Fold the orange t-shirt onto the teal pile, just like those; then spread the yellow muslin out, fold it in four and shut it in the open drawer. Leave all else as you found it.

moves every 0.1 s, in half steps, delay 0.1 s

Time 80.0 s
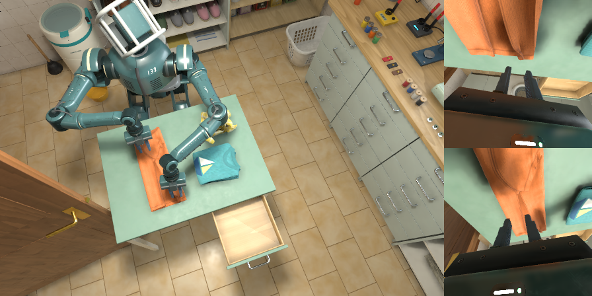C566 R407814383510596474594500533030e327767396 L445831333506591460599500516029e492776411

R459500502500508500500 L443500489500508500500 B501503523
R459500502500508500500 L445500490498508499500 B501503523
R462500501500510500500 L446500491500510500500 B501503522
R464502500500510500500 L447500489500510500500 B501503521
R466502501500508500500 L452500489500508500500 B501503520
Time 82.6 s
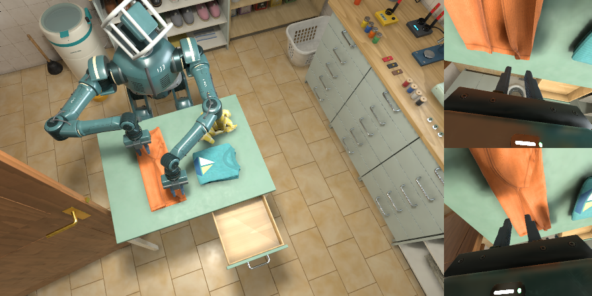C566 R406815378509597478597495522030e326769388 L447830335506592462596506529029e487776417

R491504469508520493500 L510494512504478511500
R493506470508522493500 L510494512505478512500
R494506468508522493500 L511494510504476513500
R492506467508524493500 L509494509504474513500
R491506464508526493500 L509496509504474513500
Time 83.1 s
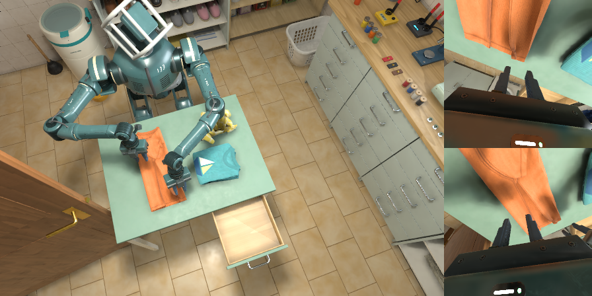C566 R404816370512598483599488501033e324772389 L450828337503594467586515549032e491776418

R493506465508526493500 L509496509504474513500
R495506466508526493500 L509496509504474515500
R496508464511526492500 L509496509505472516500
R496508464511526492500 L510496507505470516500
R496510464511528492503 L508496506505470516503
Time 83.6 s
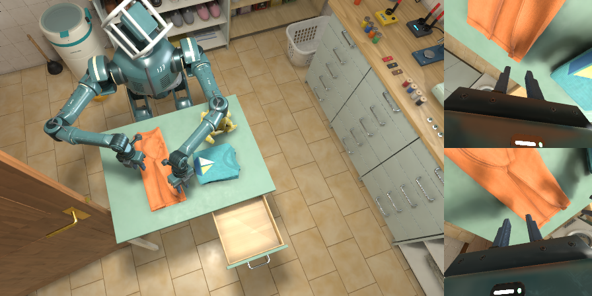C566 R403818360515598489595483476033e323774389 L452827340498596471568523570032e494777420

R499510466509528491500 L506496505505470516500
R502508465509530491500 L504498504505470516500
R504508466512530490500 L503500504505470516500
R503510468512530490500 L504500502505468516500
R506512470511530492500 L504500502505468516500
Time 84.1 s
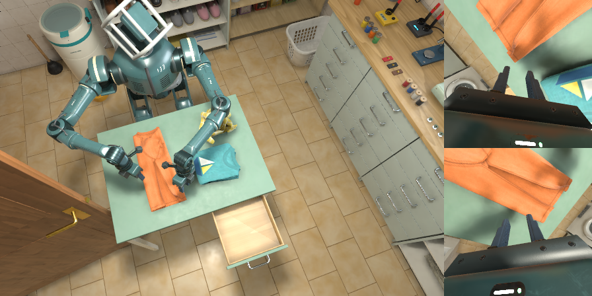C566 R403820351521598494583479449036e325777388 L453826341491596474541527587035e496778421

R509512469509530491500 L502500501505470516500
R511512470510530489500 L500502500505470516500
R508512471512530490500 L499502497505468516500
R510510471511528492500 L499502497505470516500
R510512471511528492503 L499504497505470516503
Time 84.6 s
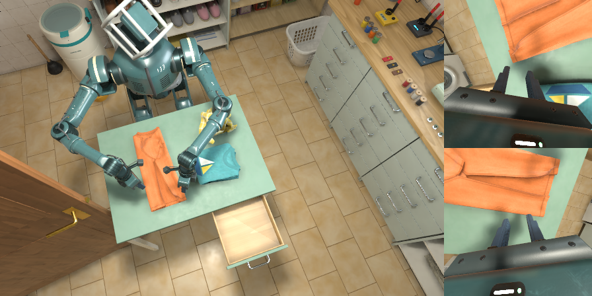C566 R405823343528596498564480426036e329779387 L454827341484596475510526596035e497780421

R509514473511528492500 L499506497505470516500
R509514473509528491500 L500508496505470516500
R509512473509528491500 L498508495505470516500
R510514476509528491500 L498508495505470516500
R510514476509528491500 L498510495504472515500
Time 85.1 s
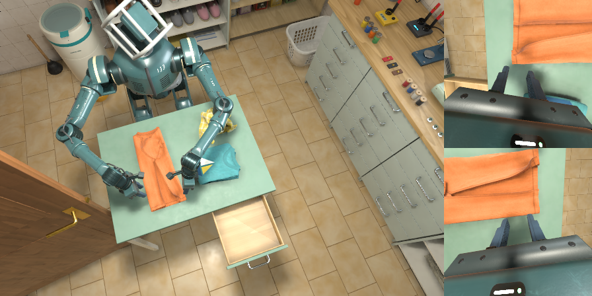C566 R408827335534594499540484410039e333782386 L453829340477594475479521596038e498782422

R509514478511526492500 L498510495504474515500
R509512478511524492500 L496510494504474513500
R508514479508524493500 L496510491504474513500
R507514481508524493500 L496510491504476513500
R509512482508522493500 L497510492504478513500
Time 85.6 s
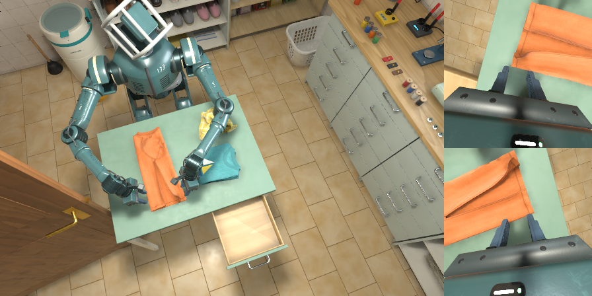C566 R411831329541591498517491402039e337785385 L452831338471592472453512588038e499785423

R509512482507520495500 L496510491504478511500
R506512483505520494500 L495510493504480511500
R505512485505518494500 L495510493502482510500
R506510488506518496500 L497508492502482510503
R508508488506516496500 L496508494503484508500
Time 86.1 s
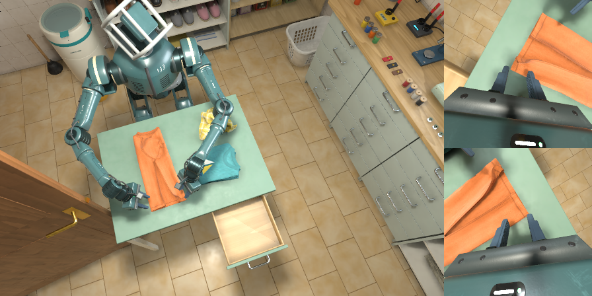C566 R413834325545589496498497400039e340787385 L451834336467589469437504577039e498788423

R505508489504512496500 L496508494503486508500
R501504494502508496500
L498502499
R500500500
hold
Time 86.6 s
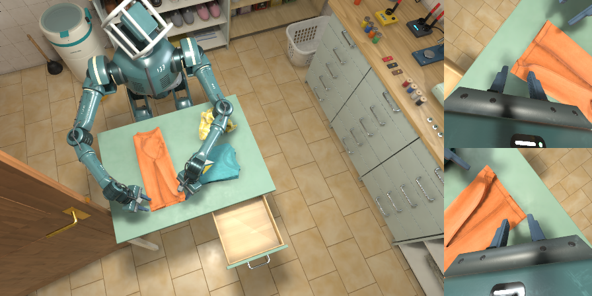C566 R414835323547588495490500401039e341788385 L451835335466588467431500572041e498789423

hold
L500500500500498500500
R502502501 L500504500
R503510499 L499510497
R505518498 L497518496
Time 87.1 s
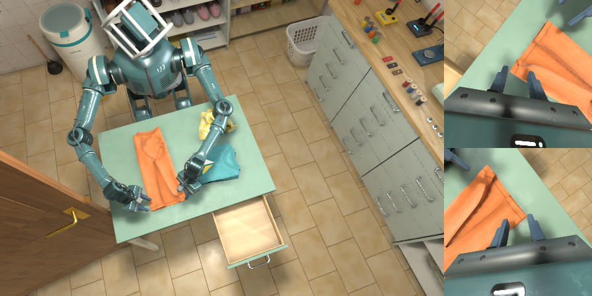C566 R414836323547588495490500401039e341788385 L450836335466588467430500571041e498789423

R506522496 L494522495
R508524497 L493524496
R505526498 L495524497
R505526498 L496526498
R505526498 L496526498
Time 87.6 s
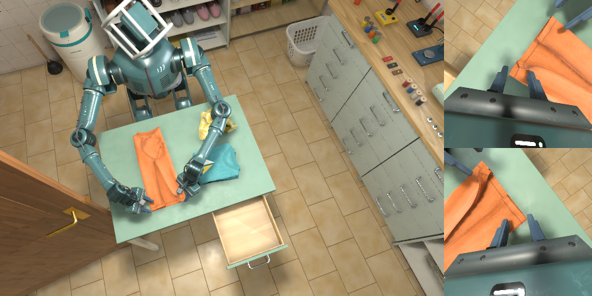C566 R416843322547588495490500401039e344791385 L449843334466588467430500571041e495792422

R503524499 L496522498
R503520499 L496518498
R503514499 L498516499
R501512498 L500514500
R500508500 L500508500500500500497
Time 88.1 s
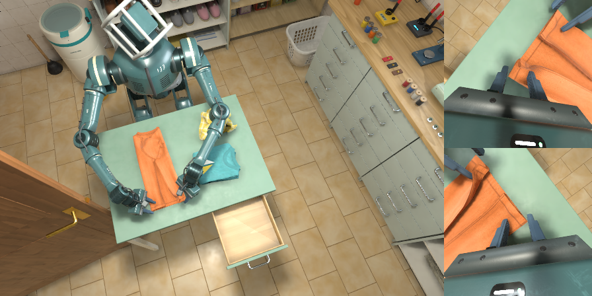C566 R416847322547588495490500401039e346793385 L448847334466588467430500571041e494794422

R500508500 L500506500
L500508500
R500508500
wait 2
L503506499501500498503
hold
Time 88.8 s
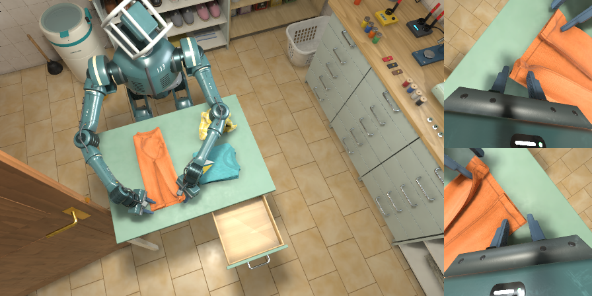C566 R416847322547588495490500401039e346793385 L448848334466588467430500571040e494795422

hold
L500506500
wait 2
R501508503499500502496 L499506502500500500495
R501508503499500502490 L499506502500500500490
R500508504502500501490 L498506504
R498508504502500501497 L499506502501500498491
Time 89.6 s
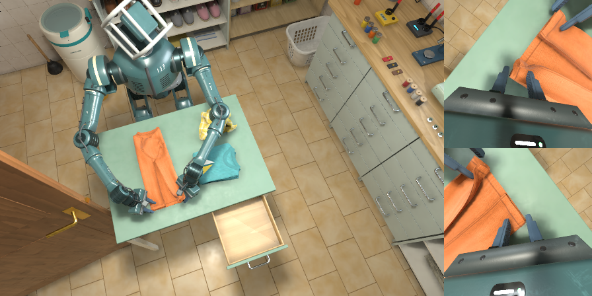C566 R417847323547588495490500401028e345793385 L448848334466588467430500572031e494795422

L499506502
R498508504499500502494 L499506502501500498497
R500508504 L499506502
R498508504500500500496 L499506502500500500495
R498508504 L498506504
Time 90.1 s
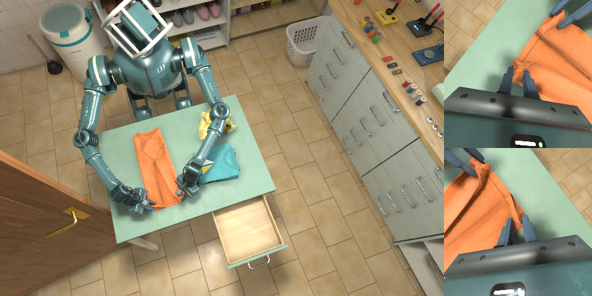C566 R417847324547588495490500401017e344793385 L447848335466588467430500572017e494795422

R498508504500500500495 L498506504501500498495
R500508504
R500508504501500503494 L498506504501500498494
R500508509501500503494 L495506506502500501494
R500508509 L495508506
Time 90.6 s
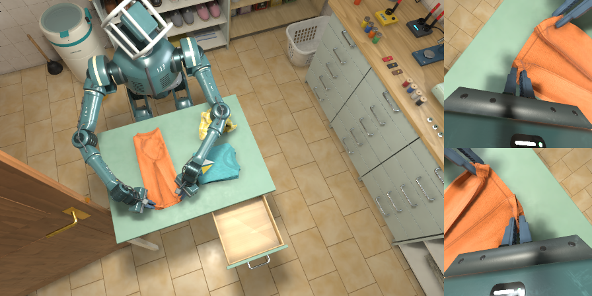C566 R417847325547588495490500401005e343793386 L446848336466588467430500572005e495795423

R499508506
R498508504
R499508502502500501490 L499506502501500498490
hold
hold
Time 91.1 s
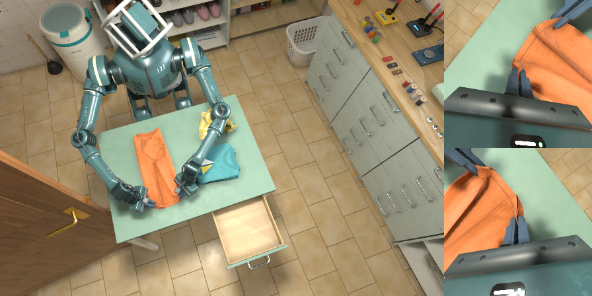C566 R417847326547588495490500401005e342794386 L446848336466588467430500572005e495795423

hold
R499496502 L502496501
R498486504 L501484503
R497476501500498500500 L499474502500502500500
R498470504500496500500 L497470501500504500500
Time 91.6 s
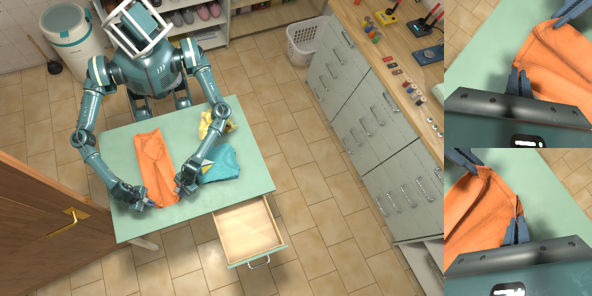C566 R416845326547588495490500400005e342792385 L446845336466588467431500572005e496793423

R498468504 L498470504
R497468505500498500500 L497468505500502500500
R496466507500498500500e487476498 L496466507500502500500
R495466509500496500500e487476498 L495466511500504500500
R495468511e487484500 L495468511
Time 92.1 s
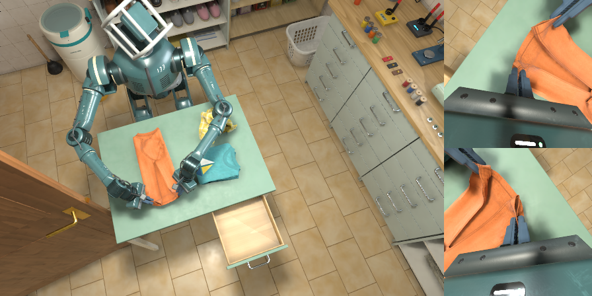C566 R416836328547588497493500400005e339787385 L445836338466588468433500574005e498789423

R496474512 L495474511500502500500
R495478509499498502500 L497478510
R496482507 L498482508501502498500
R499490506 L498490504
hold
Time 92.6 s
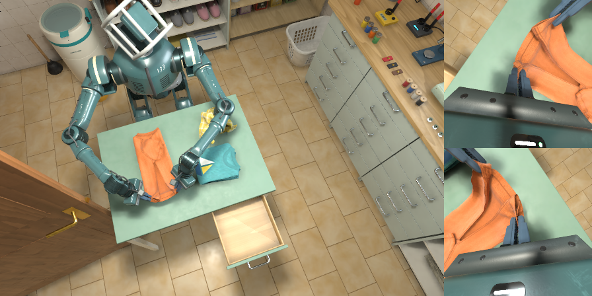C566 R415831330546589497494499400005e336785385 L444830340466589469434500575005e499787423

hold
hold
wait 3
R497488505504496497500 L496488507502502505500
R496478512506494496500 L495478513503504508500
R494470517505496498500 L494472517502506505500
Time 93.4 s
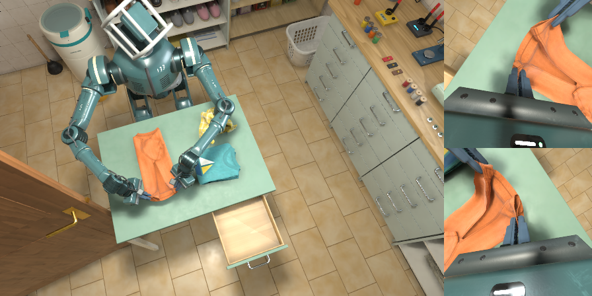C566 R414828331547588500497502400005e336784385 L443828342463588471435498576005e500787424

R492470521504496500500 L493470519
R490468524503496499500 L490468524502504501500
R490468529503496499500 L488466528504504502500
R489466530503496499500 L488466532504504502500
R487468534503496499500 L487468534502506501500
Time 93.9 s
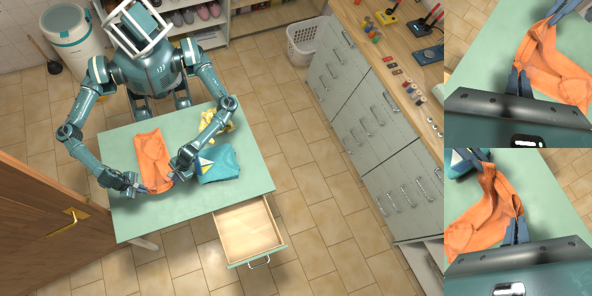C566 R412820338548588504500505400005e330781386 L441820348460588474438495578005e504783425

R485468539503494499500 L485468539501506503500
R485468544503494499500 L483466543501506503500
R485470548503494499500 L483468547501504503500
R481472551503494499500 L481472551502506501500
R479474554503494499500 L479476554504506502500
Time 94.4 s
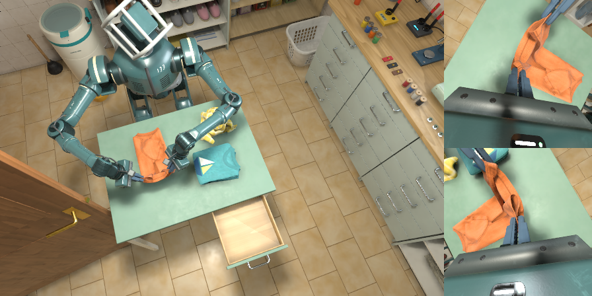C566 R407811350548587508505506400005e321779390 L436811360458587476442494581004e509781428

R479476559503494499500 L476478557504506502500
R478482561503494499500 L476482560501506503500
R477486562504494500500 L477486562501506503500
R476490564504494500500 L476490564503506504500
R476494566503494499500 L474494565504508502500
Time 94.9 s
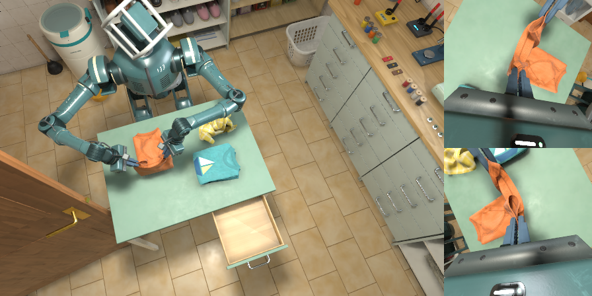C566 R401807367548587513510509401005e311778395 L430806377454587480446491584004e513780432

R476500564503494499500 L474500565502508501500
R477504567504492500500 L475504568502506501500
R478508565504492500500e463496528 L476508564503506504500
R476514564503494499500 L475512563503506504500
R476518562503494499500 L476518562503508504500
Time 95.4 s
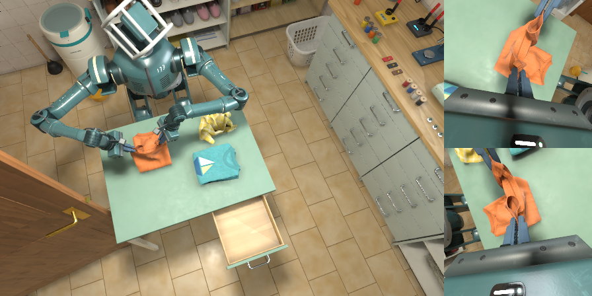C566 R395808385548586517516511402005e300778403 L423808395452586484451489587004e516781434

R477520558503494499500 L477522558
R482524554504492500500 L479526554502506501500
R483528552 L480530553504508502500
R481534546503494499500 L483532547504508502500
R482536545503494499500 L483534543501506503500
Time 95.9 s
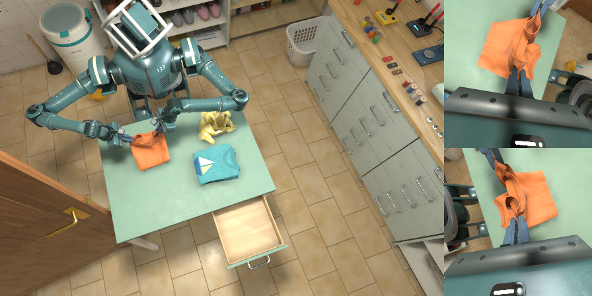C566 R389815399548585522521513403005e293780412 L418815409449586489457486589004e516786435

R485536539502494501500 L484536537501506503500
R487538534502494501500 L487538534
R490538529503494499500 L489538530502504501500
R489538526503494499500 L489538526502506501500
R489538521502494501500 L490538520501506503500
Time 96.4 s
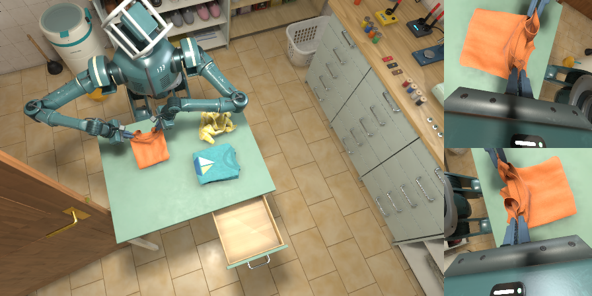C566 R386825408547585526527515405005e288782417 L414825418448585492461485591004e516792436

R492538516502494501500 L491538518501506503500
R495538513503496499500 L495536513e503516508
R497536510503496499500 L497534510502504501500
R496532507 L496532507502504501500
R498530504502496501500 L498532504502504501500
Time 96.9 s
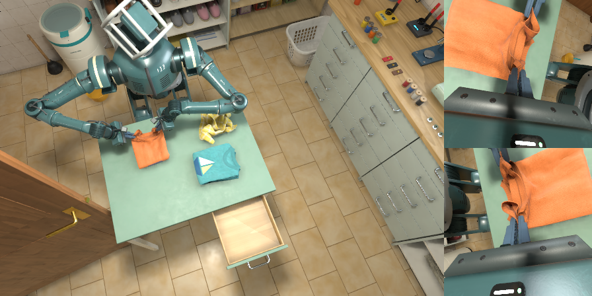C566 R384835412546584530530517406005e288784419 L412835422446584495466483592004e516798438

R496528503 L499528502
R497524501501498498500 L499524502501502503500
R497514501500498500500 L499514502
R500504500 L500504500500502500500
hold
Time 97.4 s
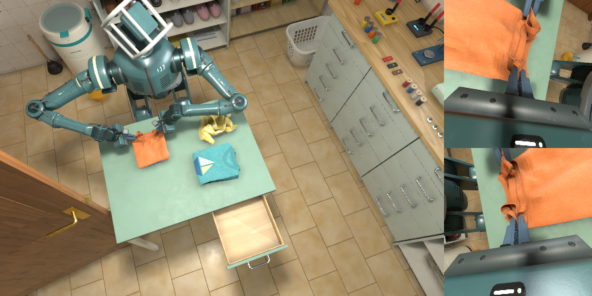C566 R384840412545584531532517407005e288786419 L412840422445583497468482593004e516801440

hold
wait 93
R500500500501500498510 L499500502500500500510
R500502504501500498509 L497502505500500500509
R497504510500500500517 L494504508500500500517
R498506513 L493506510
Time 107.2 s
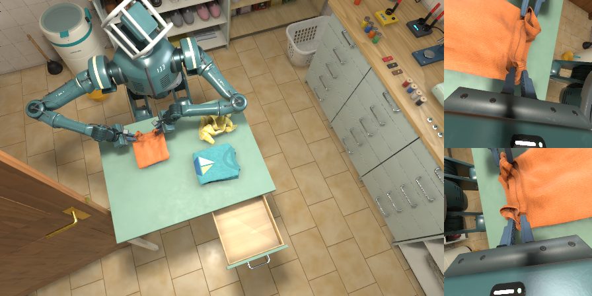C566 R384840413545583532532517407014e288786419 L412840423445584497468483593014e515801439

R499506515 L492504512
R500504522508500502500 L489504517
R498500526513500505500 L485502521
R499502529 L483504525
R498504530504500502500 L485504526
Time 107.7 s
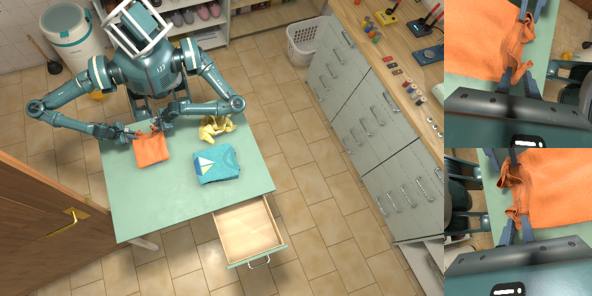C566 R383841418544582536532523408025e287786420 L409841427445583496468483593026e513803438

R494502530505500503500 L486504527
R493498528508500502500 L487500525
R491490518 L495488520
R487478507 L503476513
R484466492 L511466501
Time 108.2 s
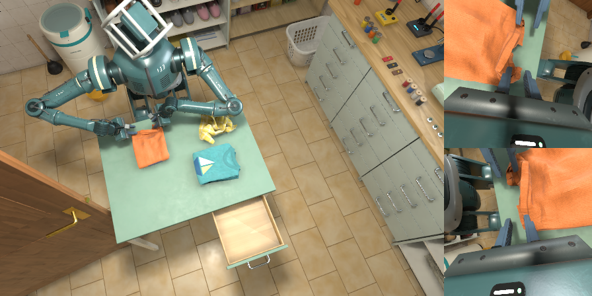C566 R381840425543581539531528409026e285785423 L406840433445583497468483593026e511804437

R483460480 L516462490
R485458463496500498500 L517462475e514466498
R485456450492500498500 L515466463e513466497
R485458441488500496500 L510474454
R487466442487500495500 L506484456
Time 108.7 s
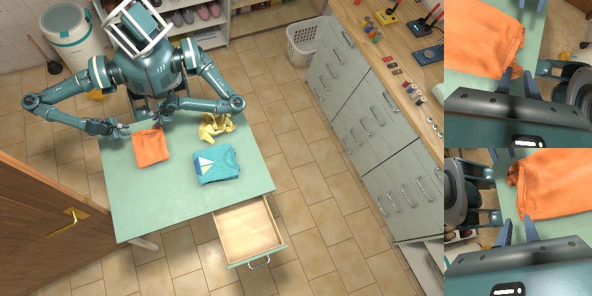C566 R377829416544583536532523408026e284781425 L410830427445584497468483593026e514796436

R492480462490500497500 L502492474
hold
hold
hold
hold
R494498495 L501498489501500498500
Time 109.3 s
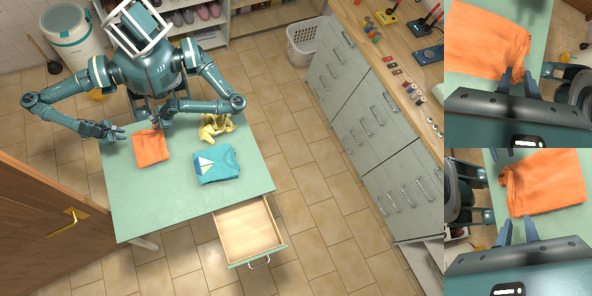C566 R376825409545584531532518407026e283780425 L410829423445584497468483593026e514796436

R489494490 L502494479504500497503
R484490487 L500492473504502496500
R483488485500500500503 L502494470505502494504
R481488484 L501494467506502492500
R482488482 L502494465506502492500
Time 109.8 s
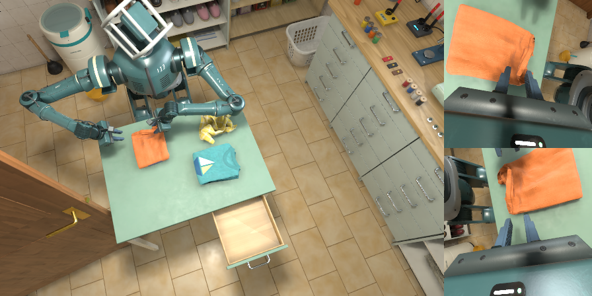C566 R372823406545584532532518407029e282779427 L411827416449586500468480593030e511793432

R480486481 L501494462506502492500
R479486480 L502496461506502492505
R477486479 L501498458506502492500
R477484479 L501500458509502491500
R478484478 L500502455509502491500
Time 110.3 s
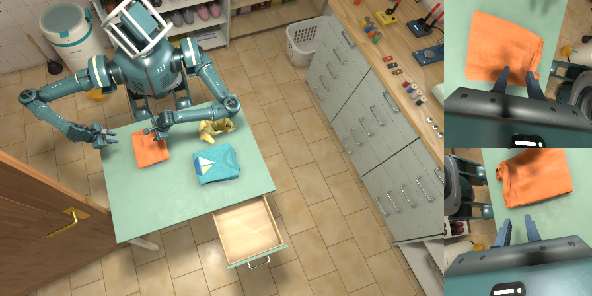C566 R367819401545584531532518407029e282778429 L411826406455589507468477592035e505790427

R478484478 L499504453509502491504
R480486478496498503500 L500508451509504491500
R480486478493496505500 L501510449509504491500
R482484478492494507500 L502514452509504491500
R481484479493494510500 L500518455509502491504
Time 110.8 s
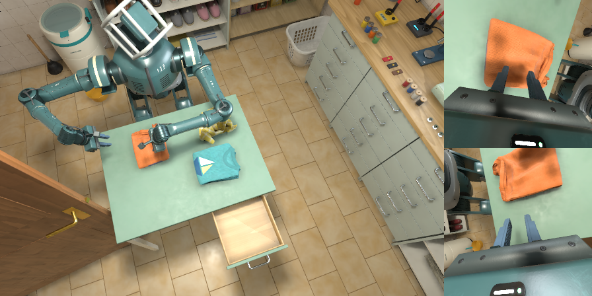C566 R361815395542586529534515407029e282778428 L411828393463592517469471591039e494788421

R481486479493494510500 L500520460507502490500
R483486480492494507500 L499520462506502492500
R485488481492494507500 L499520470508504493500
R487488482494494508500 L499522479508502493500
R488490485494496508500 L498524486
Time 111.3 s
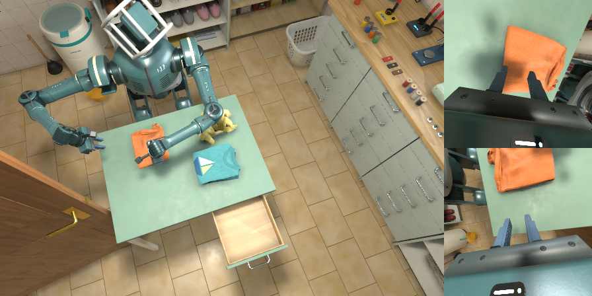C566 R356811389534590525538511408029e284778425 L411833383471592526469466589043e484788417

R488490485493496505500 L498526490501500498503
R490492488496496504500 L499526493
R492494489496496504500 L498526495
R495496493 L499516497
hold
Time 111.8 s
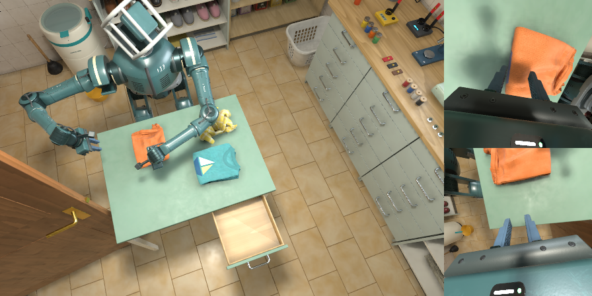C566 R354809386529593522541509409029e285777423 L410840381472592527469465588046e482790417

hold
hold
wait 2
L500504500
L500510500
L500516500
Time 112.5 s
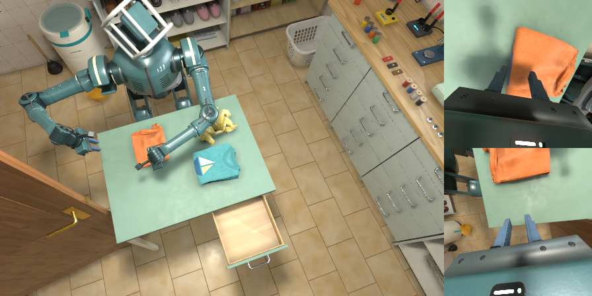C566 R353809386529593522541509409029e285777423 L411841381472592526469465589046e482791417

L500516500
L500516500
L502516501
L502514501
L500512500500500500495
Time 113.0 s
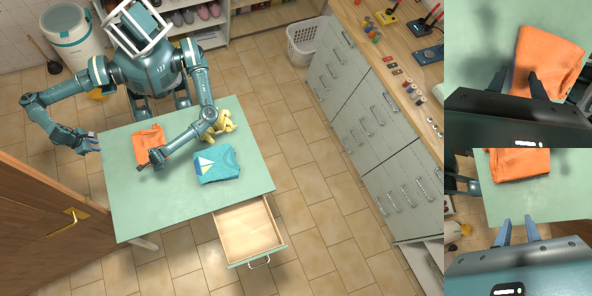C566 R353809386529593522541509409029e285777423 L411845381472592527469465588046e482793417

L499508502
L498504504498500499492
hold
L501502503500500500496
L500502504
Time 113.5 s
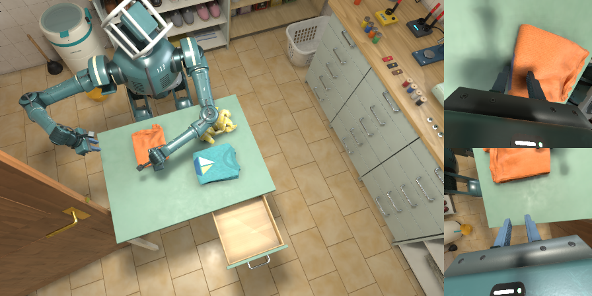C566 R353809386529593522541509409029e285777423 L410847381473593526469466589033e482793418

L498502504500500500494
L498500504
L498500504500500500497
L500502504
L498502504500500500495
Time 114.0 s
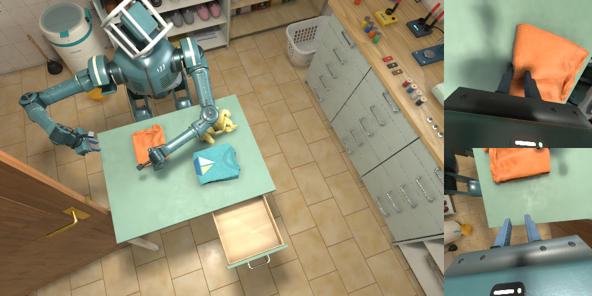C566 R353809386529593522541509409029e285777423 L410847383472593526469466589025e482794418

L498502504
L498502504500500500496
hold
L498500504500500500492
L497500505500500500492
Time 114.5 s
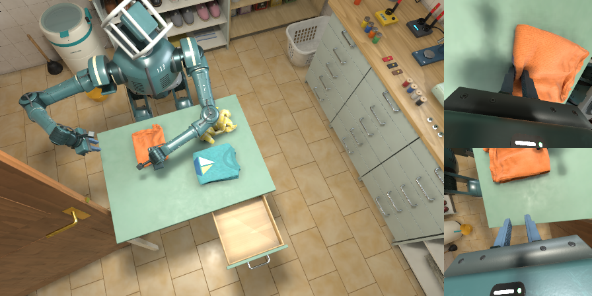C566 R353809386529593522541509409029e285777423 L410847383473593526469466589010e483794418

L498502504500500500495
L499504502500500500495
hold
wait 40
L499494502
L499486502501502498500
